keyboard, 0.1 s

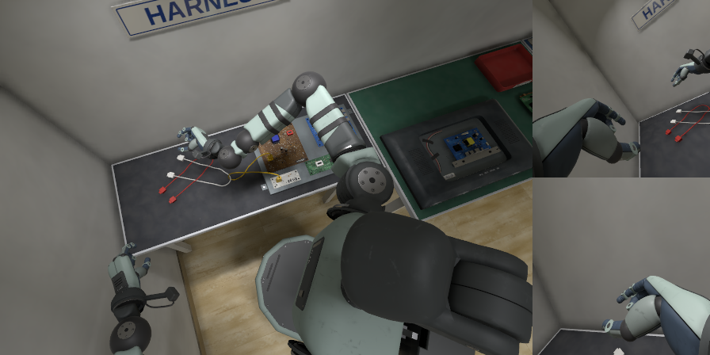R -274 794 418, -88 47 -6, -13 -12 98, 21, tips 12 16 104, 12 62 105, 6 37 63, -8 34 56. L -303 691 55, -3 87 50, 62 41 -67, 21, tips 13 -16 104, 13 -63 105, 5 -37 62, -8 -34 55. Base. Camera 985, 1 94 35, 100 -1 0

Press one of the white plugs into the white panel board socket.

R> a6 f19 s1 k1 e4 l1 L> x1
